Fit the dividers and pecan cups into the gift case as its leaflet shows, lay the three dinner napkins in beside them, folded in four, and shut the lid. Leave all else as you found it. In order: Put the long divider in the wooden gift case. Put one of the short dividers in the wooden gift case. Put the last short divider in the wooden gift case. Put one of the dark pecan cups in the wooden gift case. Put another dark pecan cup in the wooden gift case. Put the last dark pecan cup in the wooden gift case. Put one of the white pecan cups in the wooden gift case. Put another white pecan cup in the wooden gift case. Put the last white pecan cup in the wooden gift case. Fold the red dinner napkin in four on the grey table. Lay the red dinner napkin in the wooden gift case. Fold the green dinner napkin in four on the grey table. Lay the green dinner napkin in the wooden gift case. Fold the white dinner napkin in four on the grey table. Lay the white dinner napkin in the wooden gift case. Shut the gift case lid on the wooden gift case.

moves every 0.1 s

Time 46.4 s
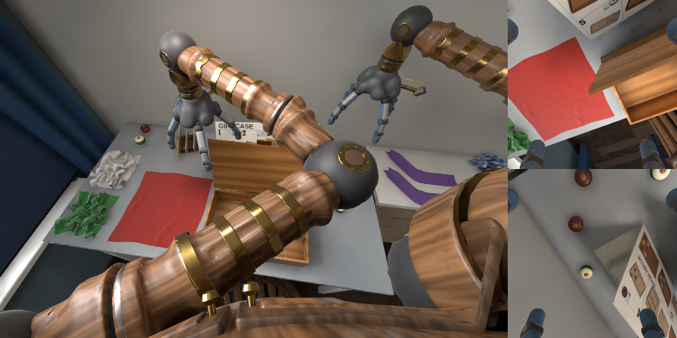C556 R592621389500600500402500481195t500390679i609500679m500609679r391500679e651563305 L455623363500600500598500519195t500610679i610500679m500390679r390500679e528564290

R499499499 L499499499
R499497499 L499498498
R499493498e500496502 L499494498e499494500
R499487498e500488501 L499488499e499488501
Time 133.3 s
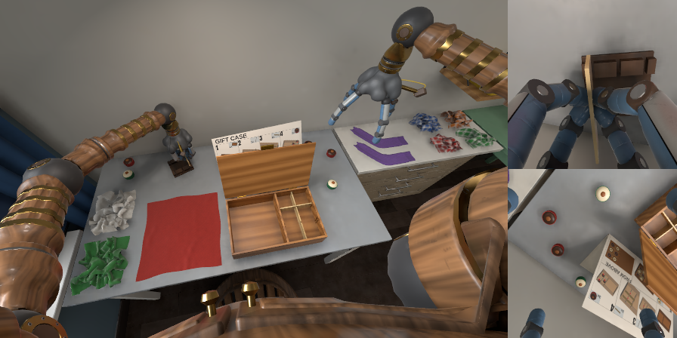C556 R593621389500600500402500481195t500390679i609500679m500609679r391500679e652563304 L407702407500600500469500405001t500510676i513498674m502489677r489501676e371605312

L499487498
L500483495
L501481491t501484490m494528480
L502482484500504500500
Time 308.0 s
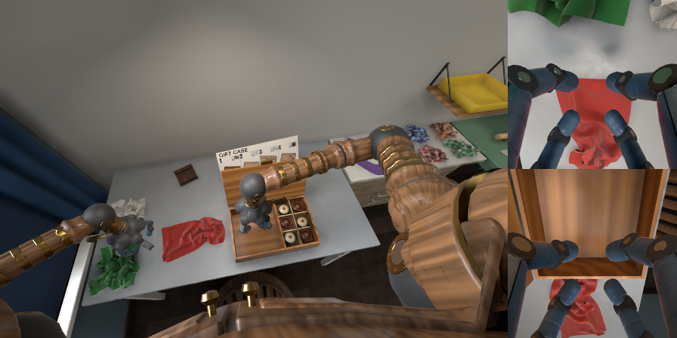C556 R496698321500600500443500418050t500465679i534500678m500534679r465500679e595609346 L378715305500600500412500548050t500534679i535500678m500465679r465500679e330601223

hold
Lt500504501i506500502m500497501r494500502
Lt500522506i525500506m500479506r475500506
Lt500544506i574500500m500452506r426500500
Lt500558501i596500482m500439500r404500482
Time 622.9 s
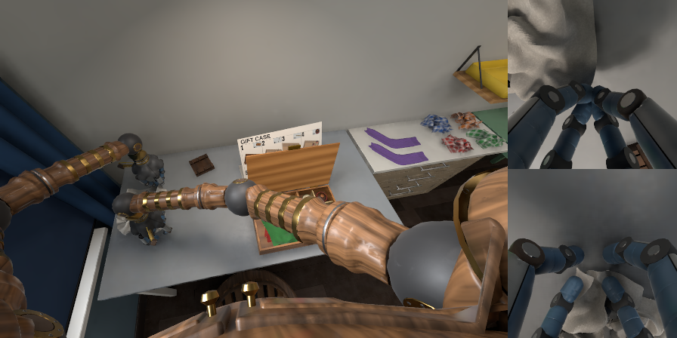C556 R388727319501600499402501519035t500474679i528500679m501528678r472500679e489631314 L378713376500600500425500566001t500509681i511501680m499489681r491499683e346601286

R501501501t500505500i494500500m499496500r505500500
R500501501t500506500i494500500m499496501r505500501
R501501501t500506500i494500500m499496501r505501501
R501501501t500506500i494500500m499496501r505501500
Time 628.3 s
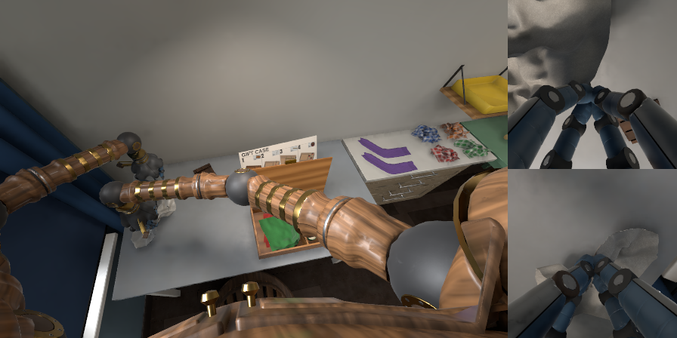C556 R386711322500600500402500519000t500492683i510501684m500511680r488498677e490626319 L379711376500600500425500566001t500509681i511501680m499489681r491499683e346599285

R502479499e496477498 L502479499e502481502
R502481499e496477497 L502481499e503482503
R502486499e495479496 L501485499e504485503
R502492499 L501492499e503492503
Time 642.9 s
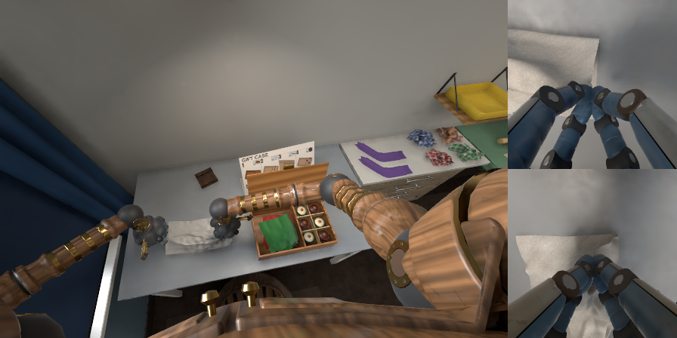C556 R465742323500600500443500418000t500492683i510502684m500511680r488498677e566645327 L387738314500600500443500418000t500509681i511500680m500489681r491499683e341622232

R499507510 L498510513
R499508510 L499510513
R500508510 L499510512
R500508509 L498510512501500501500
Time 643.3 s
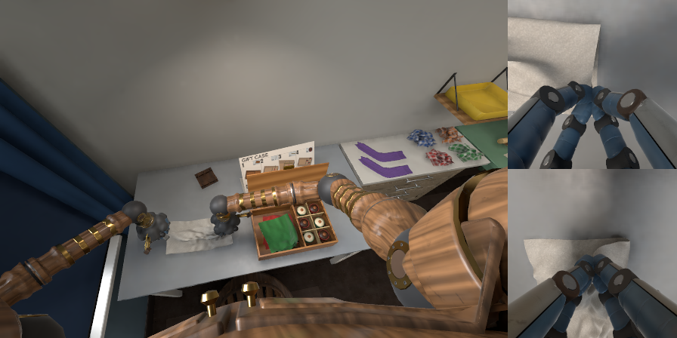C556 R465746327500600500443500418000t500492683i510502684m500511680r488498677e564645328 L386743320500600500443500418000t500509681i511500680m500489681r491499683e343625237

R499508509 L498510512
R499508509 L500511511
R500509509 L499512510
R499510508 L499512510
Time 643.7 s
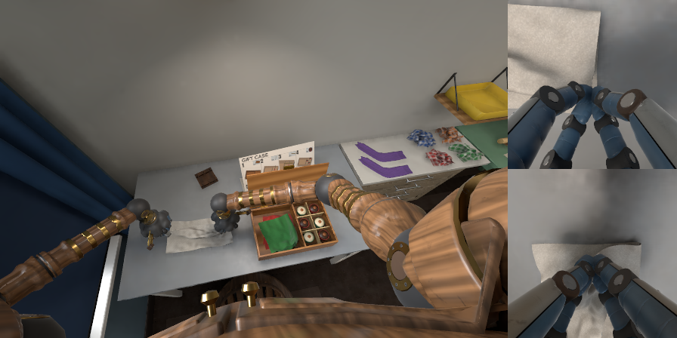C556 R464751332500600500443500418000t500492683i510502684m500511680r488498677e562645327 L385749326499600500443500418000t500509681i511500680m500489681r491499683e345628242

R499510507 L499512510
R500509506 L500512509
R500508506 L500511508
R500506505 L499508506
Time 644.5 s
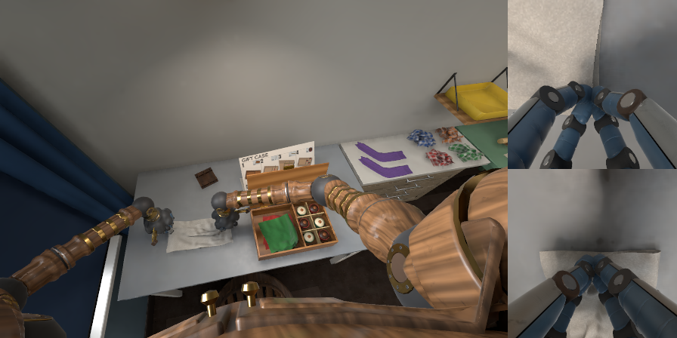C556 R463756336500600500443500418000t500492683i510502684m500511680r488498677e559646327 L384756331499600500443500418000t500509681i511500680m500489681r491499683e350632248

hold
hold
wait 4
R502501499 L501501499
R502503499 L501503499
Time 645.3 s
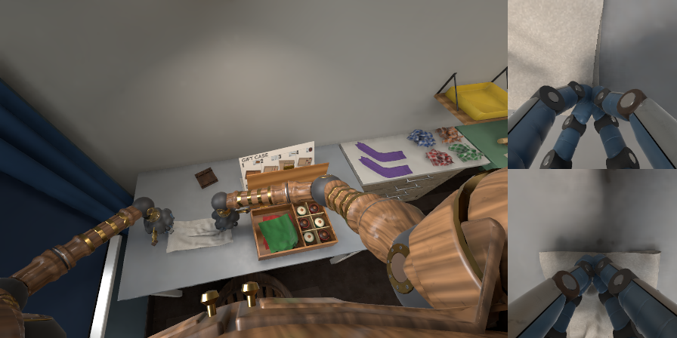C556 R463757336500600500443500418000t500492683i510502684m500511680r488498677e559646327 L384757331499600500443500418000t500509681i511500680m500489681r491499683e350633248

R501506498 L501505500
R501507498 L500506500
R501505499 L501505499
R501503499 L502503499
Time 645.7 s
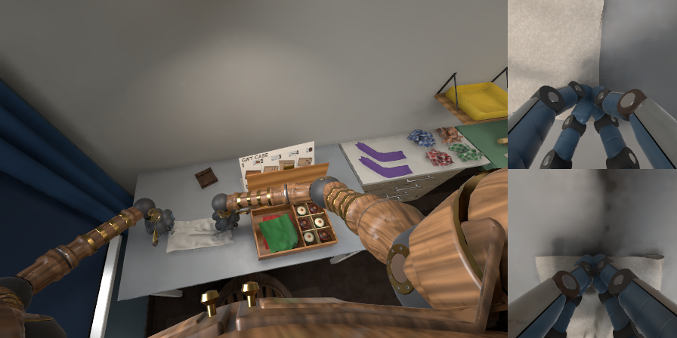C556 R463760336500600500443500418000t500492683i510502684m500511680r488498677e558647326 L384760331499600500443500418000t500509681i511500680m500489681r491499683e351634248

L501501499
L501500499
R501500499
R501500499
Lr529501483
R502500500t500514492i478498487m500483488r510502493 L500499500t500488492i483500489m500518488r521501488
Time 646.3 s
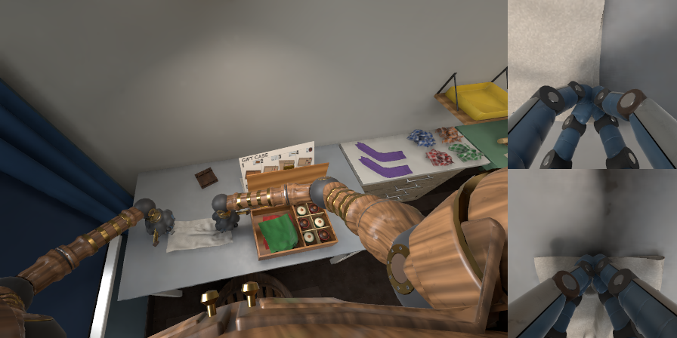C556 R463760336500600500443500418000t500492683i510502684m500511680r488498677e558647326 L384760331499600500443500418000t500509681i511500680m500489681r491499683e351634249

R502500501t500496498i504498498m500505497r493502499 L499499500t500508498i504500496m500497495r498501495
R502500502t500473497i523498497m500520498r477502502 L499499501t500526499i524499501m501477499r477501498
R503499502t500473497i529499496m500522498r473502503 L499499501t500525500i528499500m501475501r476500496
R503499501t500478499m500525501r479501503 L499499501t500520500i524499501m500475501r474500499
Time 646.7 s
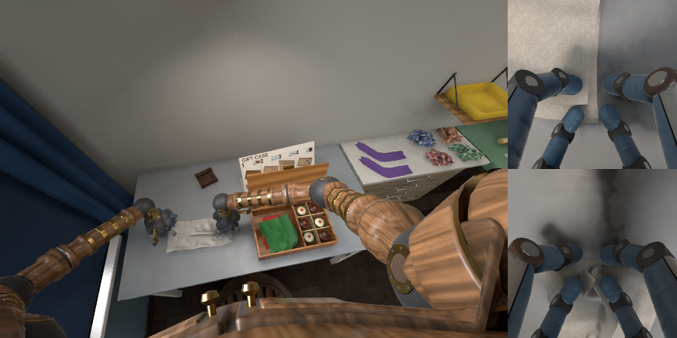C556 R464760337500600500443500418042t500468680i531500679m500529677r466500678e558647326 L383760332499600500443500418045t500533680i533500679m500468679r472500679e351634249

R503499501t500489499i514500499m500515502 L499499501t500509500i511500500m500488500
R503499502r497500501 L499499501t500504499i504500500
R502499502m500502501 L499499501
R502499502 L498499501t500501500
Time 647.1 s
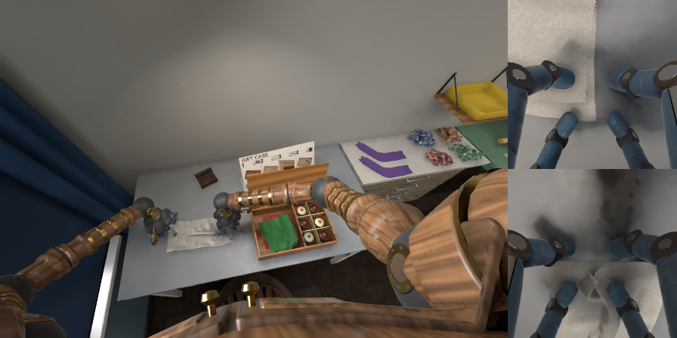C556 R464760338500600500443500418060t500460679i539500679m500540679r460500679e559647326 L382760332499600500443500418059t500539679i540500679m500461679r461500679e351634249

R503499502 L498499501
R503499502 L499499501
R503499501 L499498501
R503500502 L498498501
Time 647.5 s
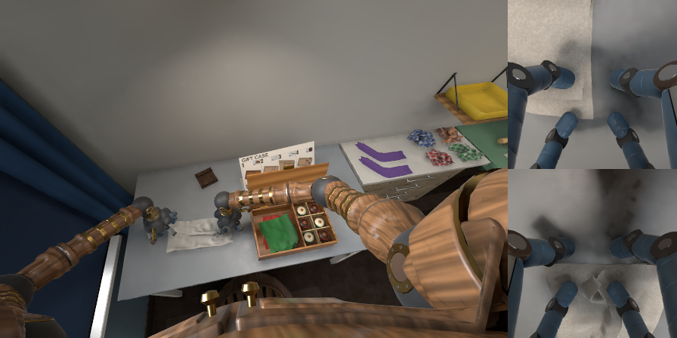C556 R465760339500600500443500418060t500460679i539500679m500540679r460500679e559646326 L381760333499600500443500418060t500540679i540500679m500461679r461500679e351634250

R503500502 L498499501
R502499502 L499499501
R502499501 L499499501
R503499501 L499499501
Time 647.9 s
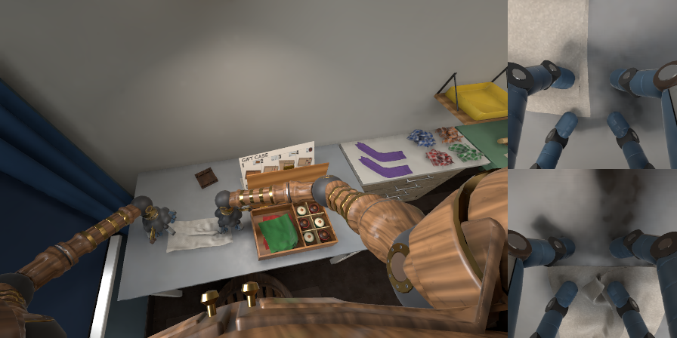C556 R466760340500600500443500418060t500460679i539500679m500540679r460500679e560646326 L380760334499600500443500418060t500540679i540500679m500461679r461500679e351633250

R503499502 L499499501
R502499502 L499499501
R502499502 L499499501
R503496501 L499495500
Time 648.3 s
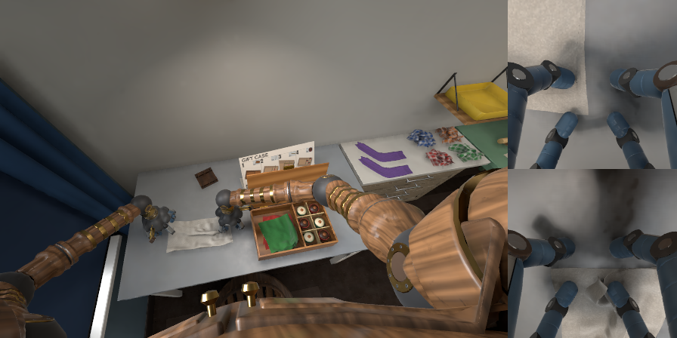C556 R466760341500600500443500418060t500460679i539500679m500540679r460500679e560646327 L379760335499600500443500418060t500540679i540500679m500461679r461500679e351633251

R503491501 L499490500
R502489500 L499488500
R502489500 L500488499
R501488499 L501488499
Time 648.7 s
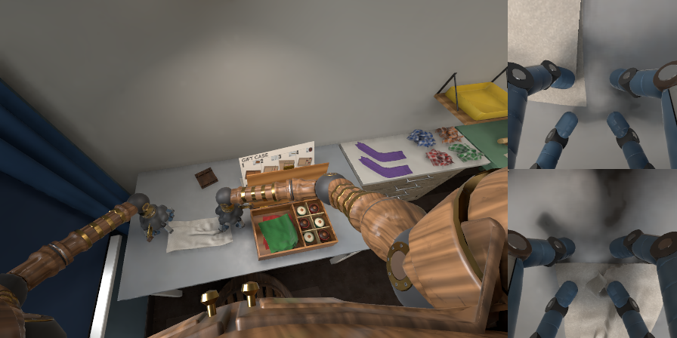C556 R467755342500600500443500418060t500460679i539500679m500540679r460500679e562645328 L378755335499600501443500418060t500540679i540500679m500461679r461500679e349631250

R501488499 L501488499
R501492500 L501492500
L502496500
R501499499
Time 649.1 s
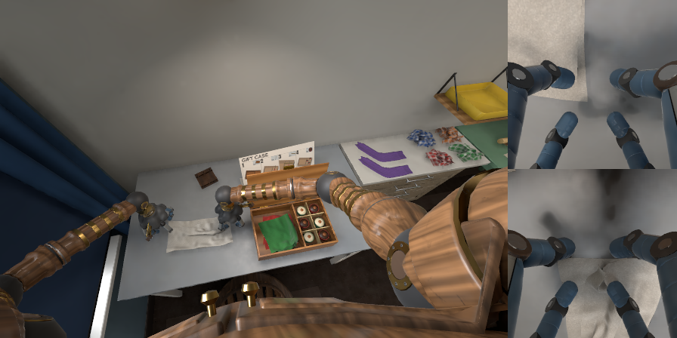C556 R467753342500600500443500418060t500460679i539500679m500540679r460500679e563644329 L379753335499600500443500418060t500540679i540500679m500461679r461500679e348630249

hold
Ri501500500 Lt500501500m500499500r499500500
Rt500494500i506500500m500506500r494500500 L501499499500501500500t500502500i502500500m500497500r497500500
R500499498t500490500i510500500m500510500r490500500 L502499499500502500500
R499499495e495498503 L503499500500504500500
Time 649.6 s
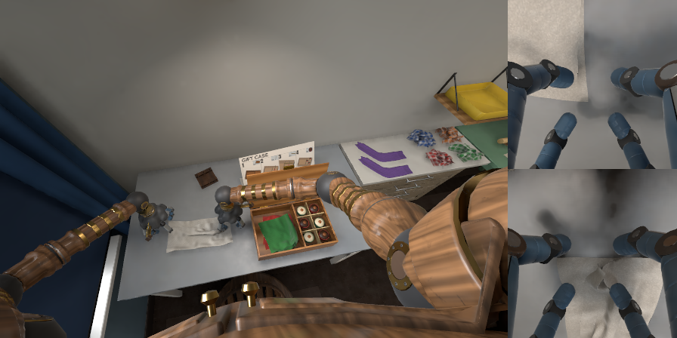C556 R467753341500600500443500418071t500454679i545500679m500545679r455500679e563644329 L379753335499600500441500419063t500542679i541500679m500458679r459500679e348630250

R497499492 L504499501500507500500
R496499490 L505499501500510500500
R495499488 L507498501500512500500e498493513
R495499486 L509498501500514500500
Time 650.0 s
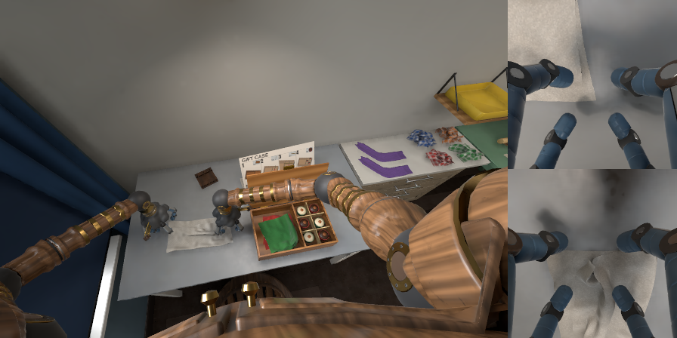C556 R464753337500600500443500418080t500450679i549500679m500550679r450500679e561644328 L381753336500600500428500430064t500542679i542500679m500458679r458500679e347628253

R494498484 L509498502500516500500
R494498484 L509498502500517500500
R493499484 L510499502500517500500
R493500483 L509499502500516500500
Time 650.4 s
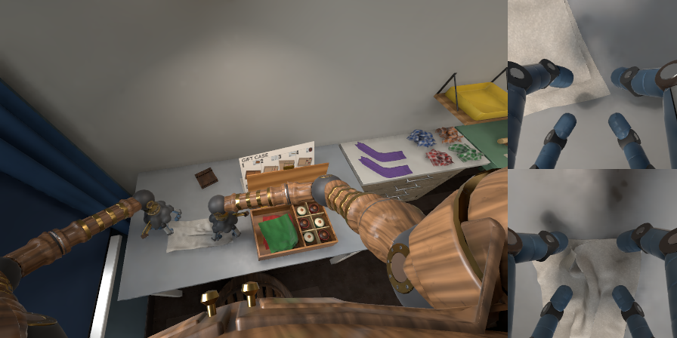C556 R461752330500600500443500418080t500450679i549500679m500550679r450500679e559646327 L385753337500600500413500451064t500542679i542500679m500458679r458500679e347625258

R493499484 L508498502500516500500
R493498485 L509498502500517500500
R493498484 L510499502500517500500
R493499483 L510498502500516500500
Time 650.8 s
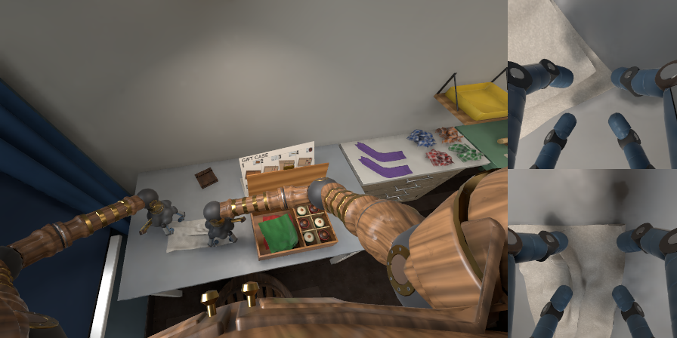C556 R457752323500600500443500418080t500450679i549500679m500550679r450500679e556648325 L389752338500600500403500475065t500542679i542500679m500458679r458500679e346622263

R493500484 L509498502500516500500
R493500486 L509498502500516500500e501491517
R492499487 L509499501500516500500
R491500487 L509498502500517500500
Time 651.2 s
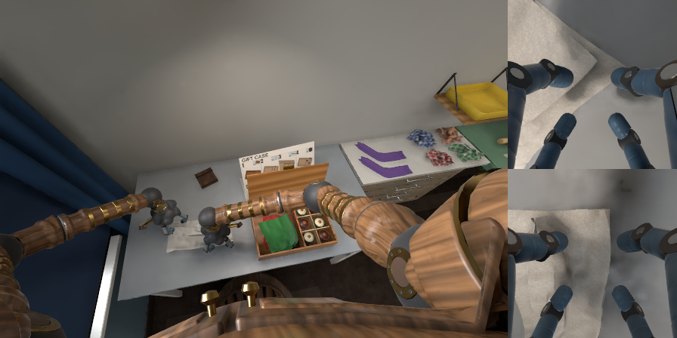C556 R453752317500600500443500418080t500450679i549500679m500550679r450500679e553649323 L392752340500600500400500501065t500542679i542500679m500458679r458500679e346618270

R491501487 L509498502500517500500
R490501488 L510499502500516500500
R489500489 L509499502500516500500
R488501490 L509498502500516500500
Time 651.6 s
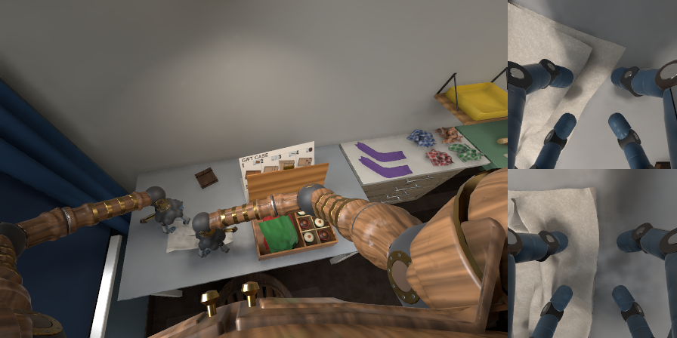C556 R448753312500600500443500418080t500450679i550500679m500550679r450500679e547651321 L396752341500600500404500526065t500542679i542500679m500458679r458500679e347616275

R487502492 L509498502500517500500
R487502493 L511499502500517500500
R487502493 L512500502500516500500e506500511
R486503493 L516500501500514500500e508509504
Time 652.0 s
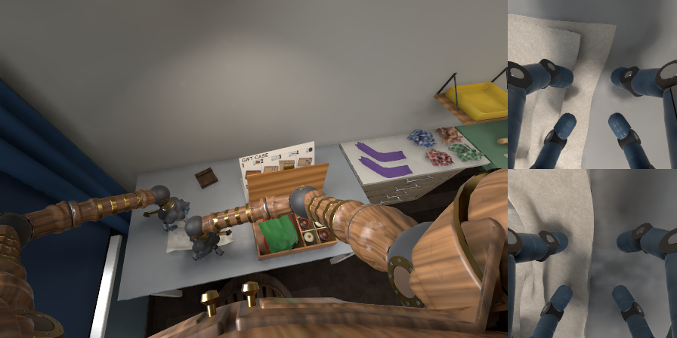C556 R442754310500600500443500418080t500450679i550500679m500550679r450500679e541651319 L400752342500600500412500548065t500542679i542500679m500458679r458500679e349614280

R486503493 L519501501500511500500e509512503
R485502493 L522504501500507500500
R485503494 L526505501
R486503495 L528506501
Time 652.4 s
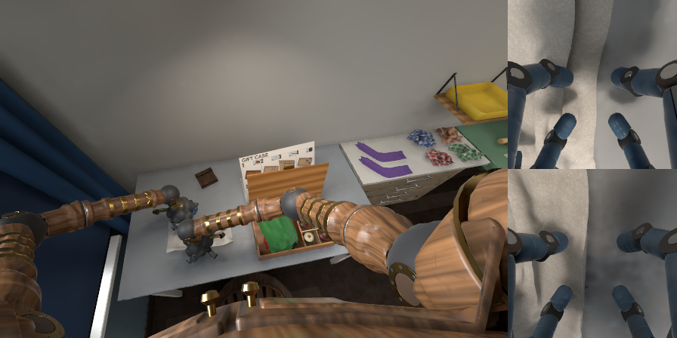C556 R435756307501600500443500418080t500450679i550500679m500550679r450500679e533651317 L409754343500600500418500557065t500542679i542500679m500458679r458500679e354618283

R487502495 L528506500
R490501496 L524505500
R492501497 L519504499
R495501497 L514502500
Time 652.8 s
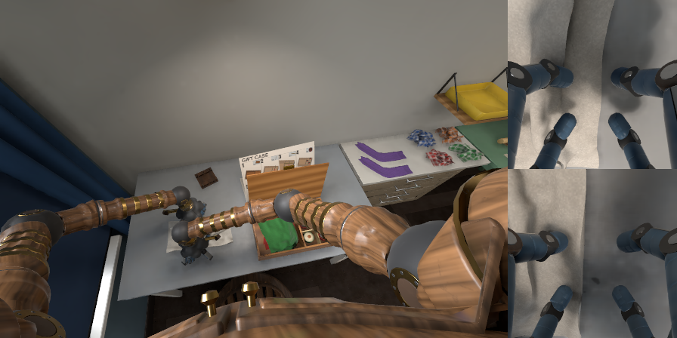C556 R429757305500600500443500418080t500450679i550500679m500550679r450500679e527651316 L420757343500600500418500557065t500542679i542500679m500458679r458500679e359623286

R497500498 L509501500
hold
L502500499
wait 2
R501500499
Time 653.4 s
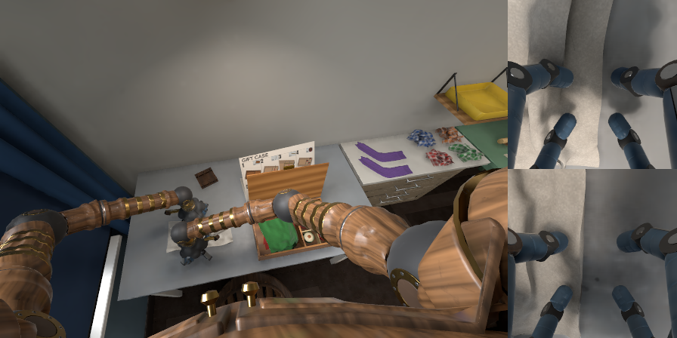C556 R429757305500600500443500418080t500450679i550500679m500550679r450500679e526651315 L421757343500600500418500557065t500542679i542500679m500458679r458500679e360624287

hold
R501501499 L501501499
R501502499 L501502499
R501503499 L502502499
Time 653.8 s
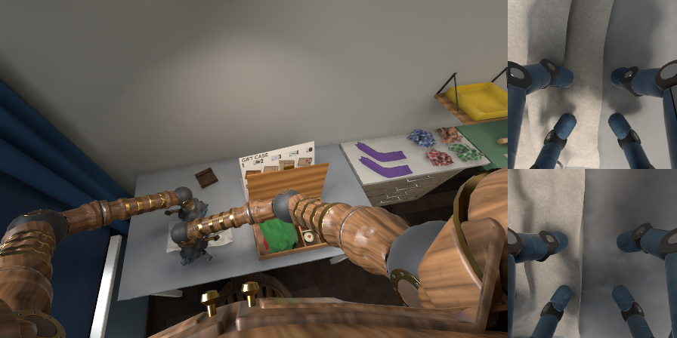C556 R429758305500600500443500418080t500450679i550500679m500550679r450500679e526651315 L421758343500600500418500557065t500542679i542500679m500458679r458500679e361624287

R501504500 L502503499
R501504500 L501504499
R501504499 L501504499
R501504499 L501504499
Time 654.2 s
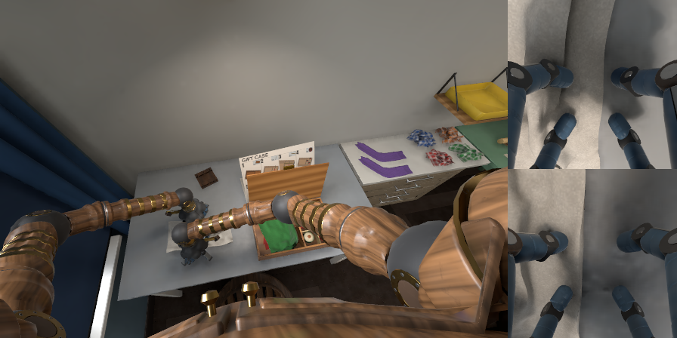C556 R429760305500600500443500418080t500450679i550500679m500550679r450500679e525651314 L422760343500600500418500557065t500542679i542500679m500458679r458500679e362625287

R501504499 L501503499
R501503499e495497502 L501502499
R501502499e496497502 L501502499
R502502500
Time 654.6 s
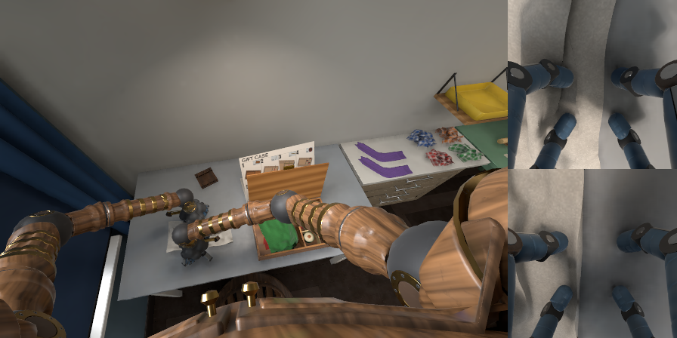C556 R428762305500600500443500418080t500450679i550500679m500550679r451500679e524651314 L422762343500600500418500557065t500542679i542500679m500458679r458500679e363626287

L501500499
L501500499
hold
Li501500500
hold
Rm501500500r499500500
Rt500499500i501499500
L501500500
L500500501
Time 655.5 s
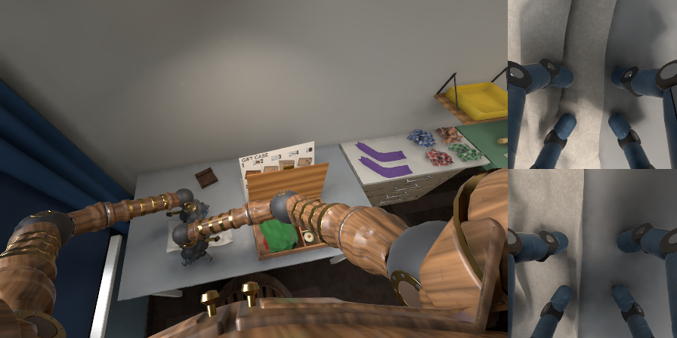C556 R428762305500600500443500418080t500450679i550500679m500550679r451500679e524651315 L422762343500600500418500557064t500542679i542500679m500458679r458500679e363626287

L500500501
L500500502
L500500504
L500500504
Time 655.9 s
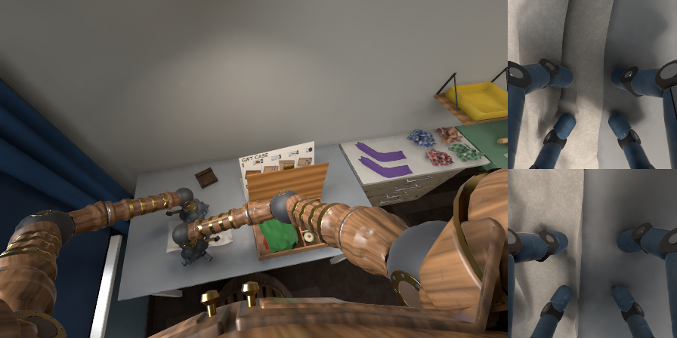C556 R428762305500600500443500418080t500450679i550500679m500550679r451500679e524651315 L421762344500600500418500557065t500542679i542500679m501458679r458500679e363626288

L500500504
L500500505
L500500505m499500501
L501500505m498500501
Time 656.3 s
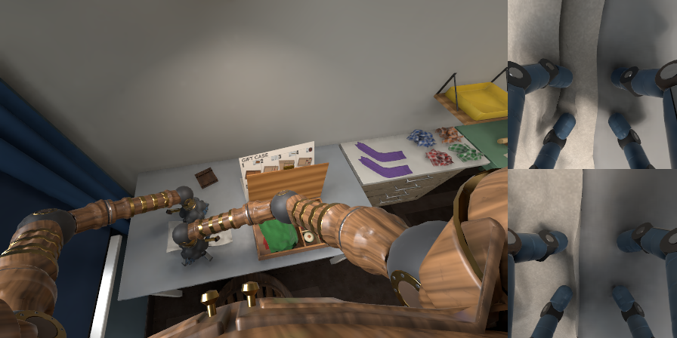C556 R428762305500600500443500418080t500450679i550500679m500550679r451500679e524651315 L421762346500600500418500557065t500542679i543500679m501457679r458500679e364626288

Rt500501500 L501500505
Rr498500501 L500500505
L500500504501500501500m497500500
L500500504
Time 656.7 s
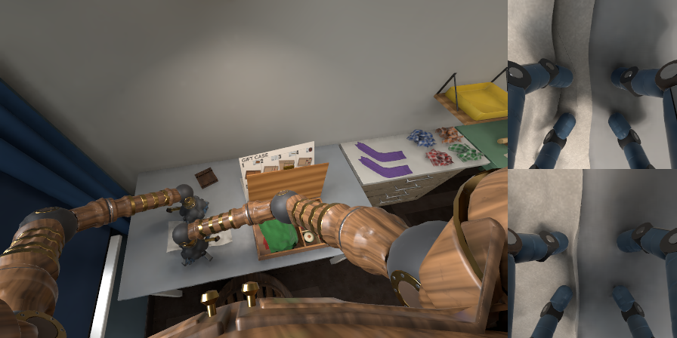C556 R428762305500600500443500418079t500451679i550500679m500550679r450500679e524651315 L421762348500600500418500557065t500542679i543500679m501457679r458500679e364626289

L500500504
Ri501500501 L500500503
L500500502m499501500
L501500502
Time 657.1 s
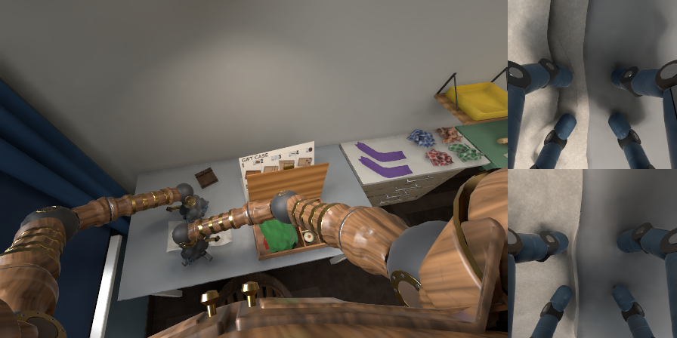C556 R428762305500600500443500418079t500451679i549500679m500550679r450500679e524651315 L420762349500600500418500557065t500542679i543500679m500457679r458500679e365626290

L501500502
Li499500500
Rt500499500r498499501
Rm499500500 Li499501500
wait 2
Ri502499501
L501500501
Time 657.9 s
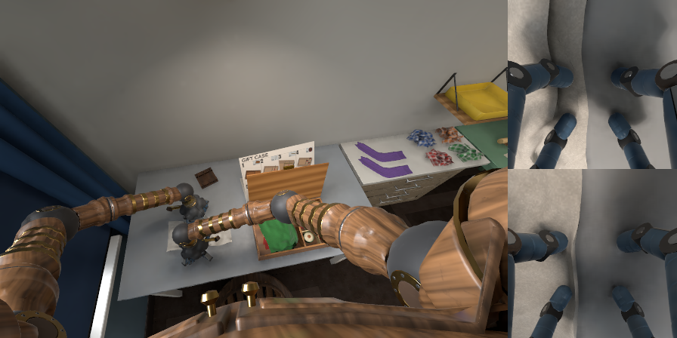C556 R428762305500600500443500418080t500450679i549500679m500550679r450499679e524651315 L420762350500600500418500557064t500542679i542500679m500458679r458500679e365626290

Rr499500500 L500500502
L500500503
Ri502499500 L500500503
L501500504
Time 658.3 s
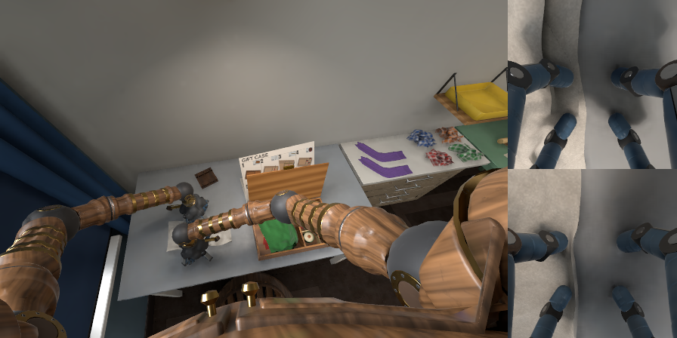C556 R428762305500600500443500418080t500450679i550500679m500550679r450499679e524651315 L420762351500600500418500557064t500542679i542500679m500458679r458500679e365626291

Rr499501501 L501500504
L501500504
L500500503m499500500
L500500503
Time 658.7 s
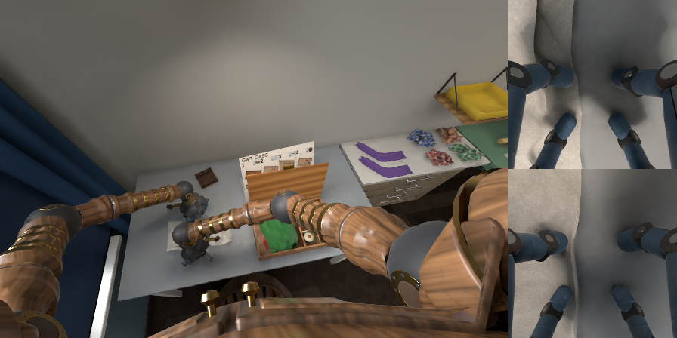C556 R428762305500600500443500418080t500450679i550500679m500550679r450500679e524651315 L420762353500600500418500557064t500542679i542500679m500458679r458500679e366626291

Rt500501500i501500501m501500500
hold
L501500500
hold
Rt500499500m499500500 Li500499501
hold
Rr499501500 Lm499500500
Lt500503500i503500500m500497500r497500500
Li504500500
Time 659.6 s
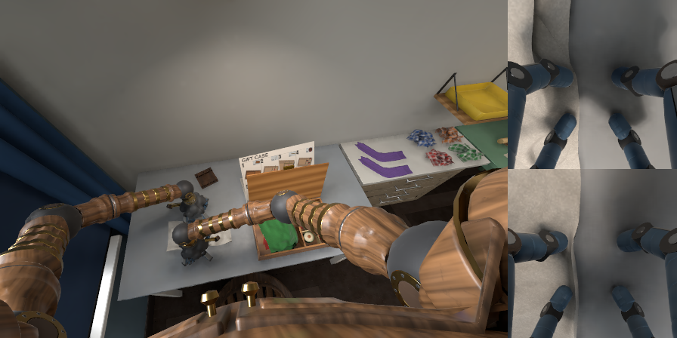C556 R428762305500600500443500418080t500450679i550500679m500550679r450500679e524651315 L420762353500600500418500557067t500544679i543500679m500457679r456500679e366626292

L501498499m500496500r498500500
L501496499i504500500m500497500
Ri501500500 L501496499i501500500m500499500
Rr499501501 L501496498
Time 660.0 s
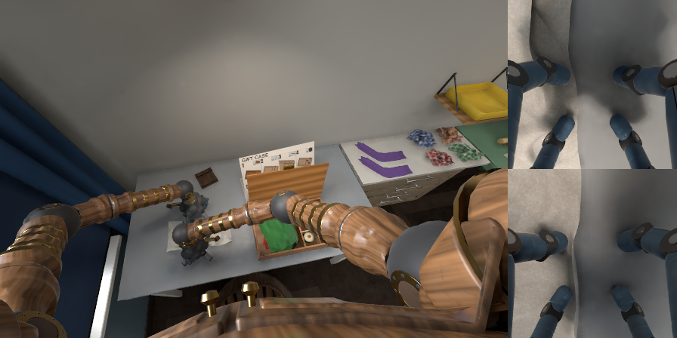C556 R428762305500600500443500418080t500450679i550500679m500550679r450500679e524651314 L420760353500600500418499557071t500545679i546500679m500454679r455500679e366625291

L501498497i499500500m500501500
L502500497
L502502497
L502504498
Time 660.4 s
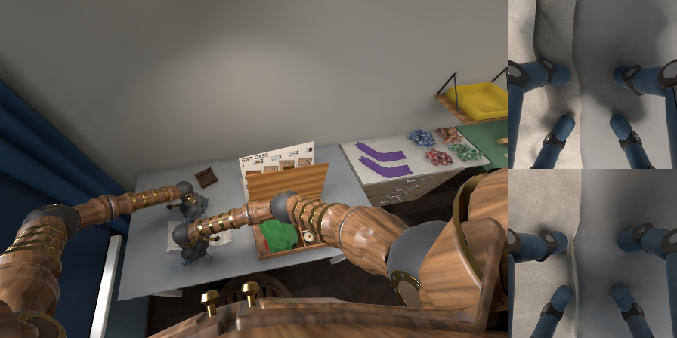C556 R428762305500600500443500418080t500450679i550500679m500550679r450500679e524651314 L420761352500600500418499557070t500545679i545500679m500455679r455500679e365626291

Rm501500500 L501504499
L501502499
L501502499
hold
Ri500500501 Lm501500501
Rm499500500
Lm501499501
